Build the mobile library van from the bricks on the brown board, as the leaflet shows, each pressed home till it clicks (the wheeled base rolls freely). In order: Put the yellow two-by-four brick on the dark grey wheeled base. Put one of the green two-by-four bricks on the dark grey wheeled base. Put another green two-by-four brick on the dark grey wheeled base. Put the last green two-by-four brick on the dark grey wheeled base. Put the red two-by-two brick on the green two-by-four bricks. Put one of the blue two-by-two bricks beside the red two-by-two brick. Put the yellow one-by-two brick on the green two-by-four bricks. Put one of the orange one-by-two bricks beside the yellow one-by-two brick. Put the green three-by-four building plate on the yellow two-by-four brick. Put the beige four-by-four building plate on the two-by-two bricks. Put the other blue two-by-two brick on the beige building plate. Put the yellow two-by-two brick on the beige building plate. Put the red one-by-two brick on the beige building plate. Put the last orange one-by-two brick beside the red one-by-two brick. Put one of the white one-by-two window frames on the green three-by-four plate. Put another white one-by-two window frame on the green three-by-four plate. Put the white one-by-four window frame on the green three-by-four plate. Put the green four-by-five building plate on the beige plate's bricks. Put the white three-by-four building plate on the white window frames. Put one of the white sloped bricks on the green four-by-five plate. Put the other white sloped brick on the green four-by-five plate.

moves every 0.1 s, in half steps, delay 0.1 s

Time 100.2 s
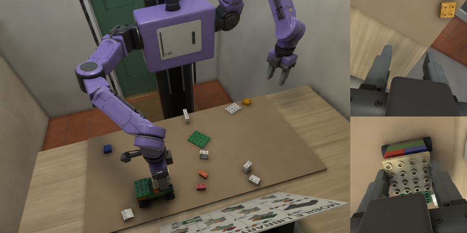C545 R477665343500600500525500403063e422601406 L596646439500600500444500583049e568534494

R499510502
R498510503
R498510503
R499516502502500501500
R497526501
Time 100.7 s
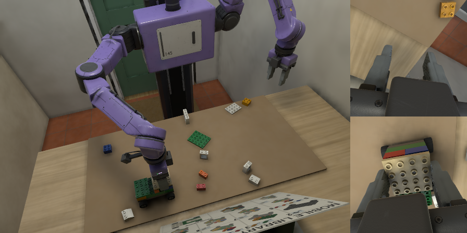C545 R476666343500600499525499403063e421602406 L596646439500600500444500583049e568534494

R496536500503498502500
R494542498
R494548498
R494550498505500503500
hold
